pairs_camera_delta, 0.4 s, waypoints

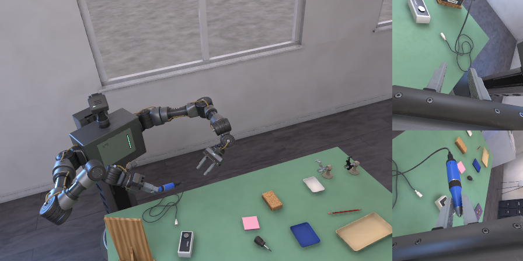R -194 278 1438, 87 39 29, 47 -50 -73, 17. L 33 212 1650, -64 77 2, -71 -60 36, 42. Base. Camera 1319, -9 -81 -57

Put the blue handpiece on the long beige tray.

R: position x=+1 y=+0 z=+0 rotation rx=+0.1 ry=+0.1 rz=-0.2 grip=-17 | L: position x=+1 y=-1 z=+2 rotation rx=+0.0 ry=+0.0 rz=+0.1 | base forward=-1 left=+0 turn_left=+0.2
